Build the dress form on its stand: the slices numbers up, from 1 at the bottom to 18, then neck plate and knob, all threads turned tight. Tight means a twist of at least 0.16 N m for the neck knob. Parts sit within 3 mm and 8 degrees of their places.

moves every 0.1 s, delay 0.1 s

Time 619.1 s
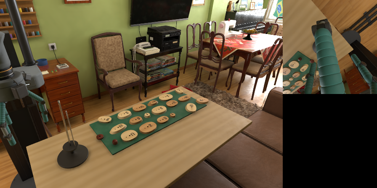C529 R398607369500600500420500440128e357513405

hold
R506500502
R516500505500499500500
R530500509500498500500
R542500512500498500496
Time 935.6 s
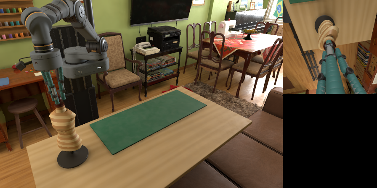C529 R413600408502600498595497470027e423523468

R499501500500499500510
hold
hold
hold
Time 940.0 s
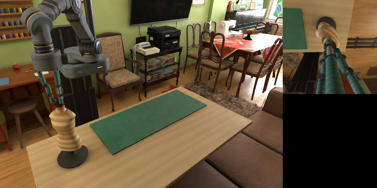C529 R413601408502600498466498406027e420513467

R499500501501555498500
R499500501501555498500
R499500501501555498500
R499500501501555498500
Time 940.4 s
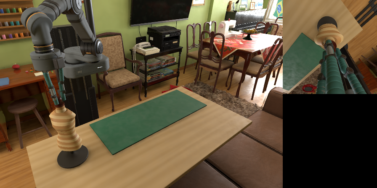C529 R413601408502600497407501463027e421514467

R500500501501555498500
R500500501502555498500e502507501
R500500501502555498500
R500500501501555498500
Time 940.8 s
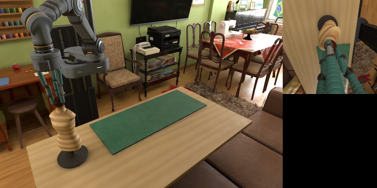C529 R413601408501600498410502544027e422517467

R500500501501555498500
R500500501501555498500
R500500501501554498500
R500500501501554498500
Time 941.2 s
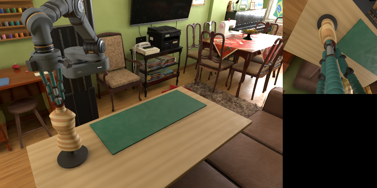C529 R413601408501600498472502596027e422518468

R500500501501555498500
R500500501501555497500
R500500500501555497500e499507500
R500500500501555498500
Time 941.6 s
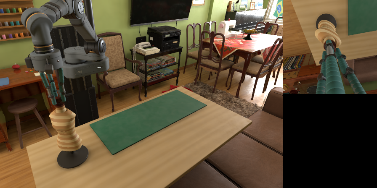C529 R413601408502600498553500585027e422520467

R500500500500555498500
R500500500500555498500
R500500500501553498500
R500500500501551498500
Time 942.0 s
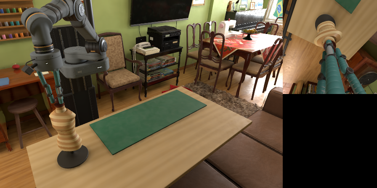C529 R413601408502600498598499519027e423522468

R500500500500544499500
R500500500500534499500
R500500500500521499500
R500499500500509499500
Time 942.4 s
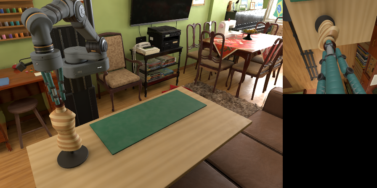C529 R413601408502600498594498467027e423522468

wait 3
R499499500500500500500
hold
hold
R499499500500500500510
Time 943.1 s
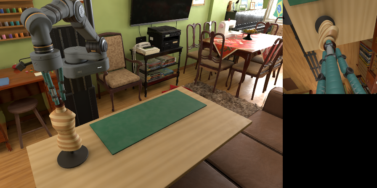C529 R413601408502600498594497465027e423523468

hold
hold
hold
R501500500
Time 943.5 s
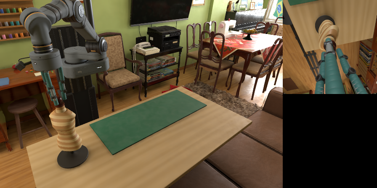C529 R413601408502600498594497465037e422522468

hold
R500500500499494500500
R500500500499484500500e500503501
R500500501500472501500
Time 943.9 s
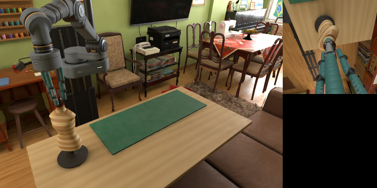C529 R413600408502600498597497476037e422523468

R501500500500460501500
R500500500499452501500
R499500500499448501500
R500500500499446501500
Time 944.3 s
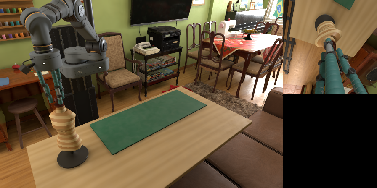C529 R413600408502600498590499543037e422521468

R500500500499445501500
R501500500499445501500
R500500500499445501500
R500500500499446501500
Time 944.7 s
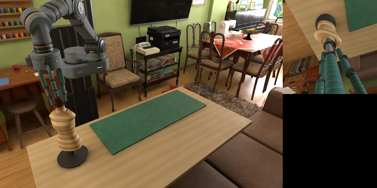C529 R413600408502600498528501596037e422519467

R500500500499445501500
R500500500498445501500e500498502
R500500500499446501500
R500500500499446501500
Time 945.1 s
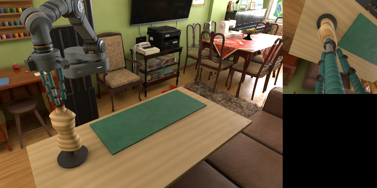C529 R413601408502600498448503585037e422518468

R500500499499445501500
R500500500499445501500
R500500501499445501500
R500500500499445502500
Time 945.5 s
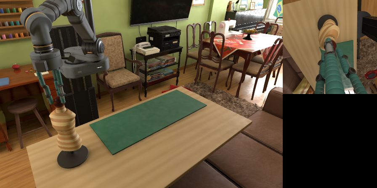C529 R413600408502600498402503518037e421515467

R500500500499446502500
R500500500499446501500
R500500500500445501500e499500499
R499500500500445501500
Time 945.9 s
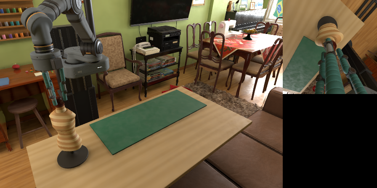C529 R413601408502600498421500439037e421514467

R500500500499446501500
R500500500499445501500
R500500500499445501500
R500500500499447501500
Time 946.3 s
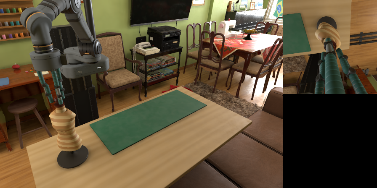C529 R413601408502600498492498400037e420513467

R500500500499449502500
R500500500499456501485
R500500500499466501500
R499500500500479501500
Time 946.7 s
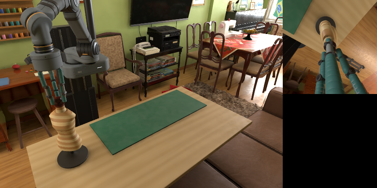C529 R413600408502600497555497417030e419511467

R500500500500491500500
R500500500500504500500
R500500500500516499500
R500500500500529499494e503504500
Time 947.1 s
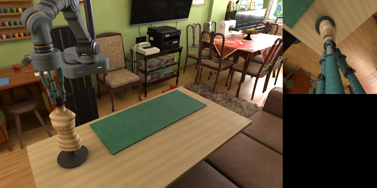C529 R413601408502600498553497415027e419511467

R500500500501541499500
R500500500501548499500
R500500500501552498500
R499500500500554498500
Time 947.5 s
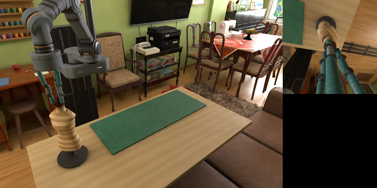C529 R413601408502600498486498401027e420513467

R499500500500555498500
R499500500501555498500
R499500500501555498500
R499500500501554498500
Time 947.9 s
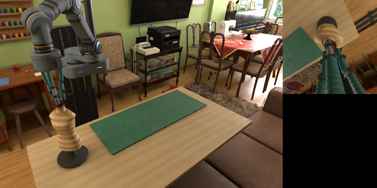C529 R413601408502600498417501444027e421514467

R499500500501554499500e503506501
R499500500501555499500
R499500501500555499500
R499500501501555499500
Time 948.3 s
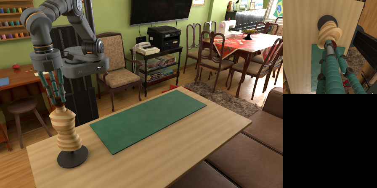C529 R413601408502600498403502524027e422516467

R499500501501555498500
R499500501501555498500
R499500501501554499500
R499500501501554499500
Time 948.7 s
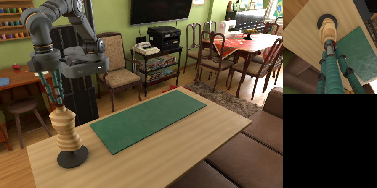C529 R413601408502600498453503588027e422517468

R500500501501555498500e501507500
R500500501501555498500
R500500501501555498500
R500500501502555498500
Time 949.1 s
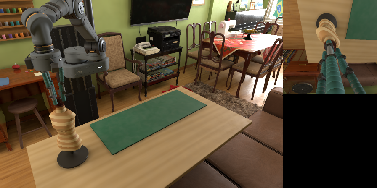C529 R413601408502600497534502594027e423519468

R500500501502555498500
R500500500501555498500
R500500500501555498500
R500500500501553498500
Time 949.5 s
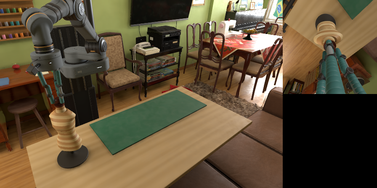C529 R413601408501600498593500538027e423521468

R500500500501551498500e500506501
R500500500500544498500
R500500500500534498500
R500499500500521498500
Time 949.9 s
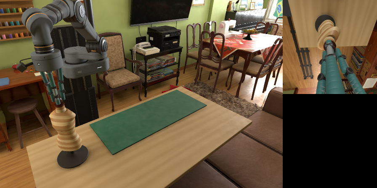C529 R413601408501600498596498473027e423523468

R500499500500509499500
hold
hold
R500499500500500500510
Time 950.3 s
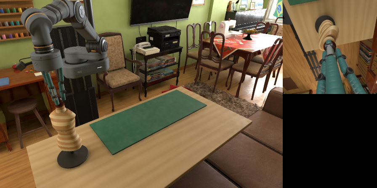C529 R413601408502600498594498465027e423523468

hold
hold
hold
R499501500500498499500
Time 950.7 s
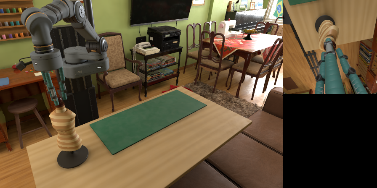C529 R413601408502600498594498465037e423523468

R500501500499489500500
R500500500499478501500
R501499501499466501500
R500500500500456501500
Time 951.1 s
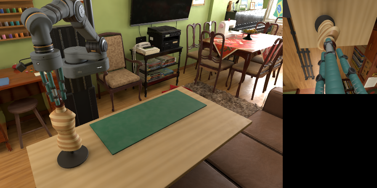C529 R413601408502600498600498497037e423522468

R499501499499449501500
R500501500499446501500
R500499501499446501500e500500501
R500499500499445501500
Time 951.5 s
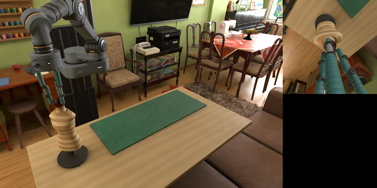C529 R413601408502600498572500569037e422521468

R500500500499445501500
R500500499499446502500
R500500500499446502500
R500500501499445501500
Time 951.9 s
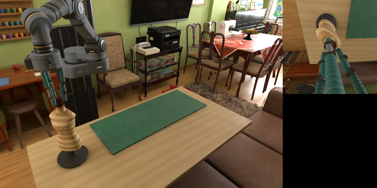C529 R413601408502600498497502600037e422519468

R499500500499445501500
R500500500499445501500
R500500499499445501500
R500500500499446501500
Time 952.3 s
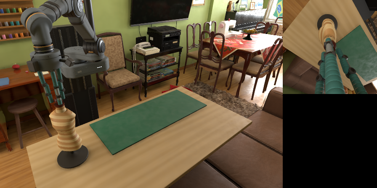C529 R413601408502600498423503564037e422517468

R500500500499446501500
R500500500499445501500
R500500500500445502500e500500499
R500500500499445502500
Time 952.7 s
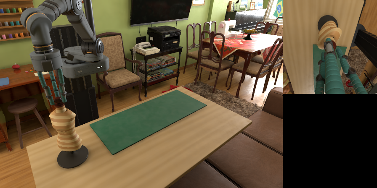C529 R413601408502600498401501486037e421515467

R501500501499446501500
R500500500499445501500
R499500499500445501500
R500500500500446501500
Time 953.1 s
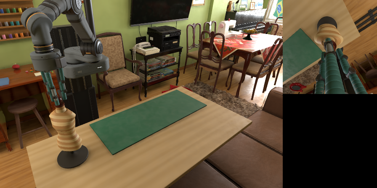C529 R413601408502600498444499417037e420514467

R500500500499446501500
R500500501499446501500
R500500500499447502500
R500500500499451501485
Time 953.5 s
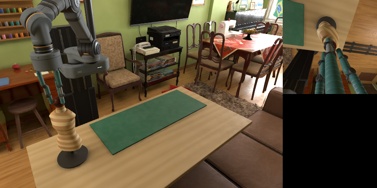C529 R413601408502600498522497402037e419512467

R500500500499461501500e500500500
R500500500499473501500
R500500501500486500500
R500500500500497500500
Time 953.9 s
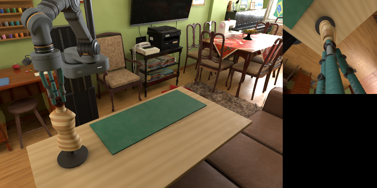C529 R413601408502600498561497421028e419512467

R500500500500510500500
R500500500500522499494
R500500500501535499500
R500500500501545499500
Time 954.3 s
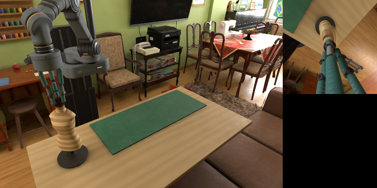C529 R413601408501600498534497406027e420512467

R500500500501550498500
R500500500501553498500
R500500500501555497500
R500500500500555498500
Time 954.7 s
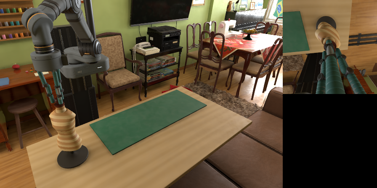C529 R413601408501600498456499410027e420513467

R500500500500555498500
R499500500500555498500e502506501
R499500500501555498500
R499500500500555498500
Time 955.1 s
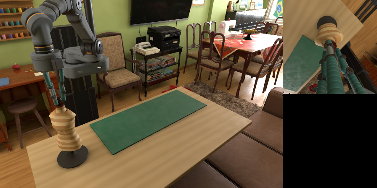C529 R413601408501600498404501472027e421515467

R499500500500555498500
R499500500501554498500
R499500500501555498500
R499500500500555499500
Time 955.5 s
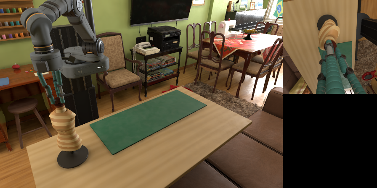C529 R413601408502600499415503553027e421517467

R499500500500554499500
R499500500501555499500e502507502
R499500500501555498500
R499500500501555499500
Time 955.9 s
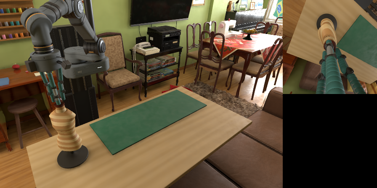C529 R413601408502600498482502598027e422519467

R499500500501555499500
R499500501501554499500
R499500501501555499500
R499500501501555499500
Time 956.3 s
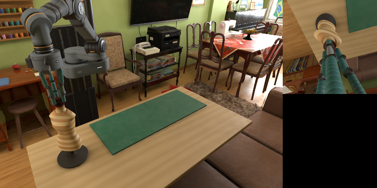C529 R413601408502600498561501579027e422520468

R499500501501555498500
R499500501501554498500
R499500501501552499500e501508499
R500500501502549499500
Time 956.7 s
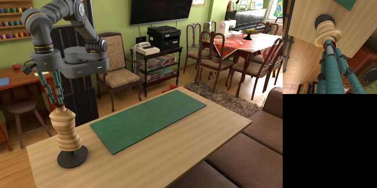C529 R413601408502600497599499510027e423522468

R500500501501540499500
R500500501501528499500
R500499501501515499500
hold
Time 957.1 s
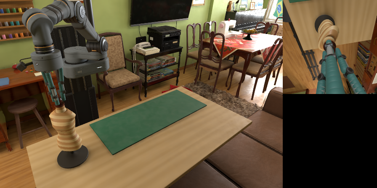C529 R413601408501600497594498466027e423523468

hold
R500499501500500499510
hold
hold
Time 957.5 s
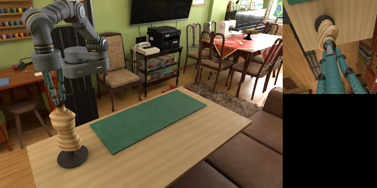C529 R413601408502600497594498465027e423523469

hold
hold
R500500500
R500501499501498500500
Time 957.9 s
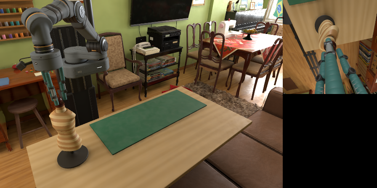C529 R413601408502600497594497465037e423523468

R500501499500490500500
R500500500500479500500
R500500501499467501500
R500500500499457501500
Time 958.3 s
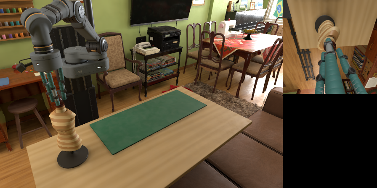C529 R413601408502600498600498495037e423523468

R500500500499451501500
R499500499499449501500
R500500500499448501500
R500499500499448501500
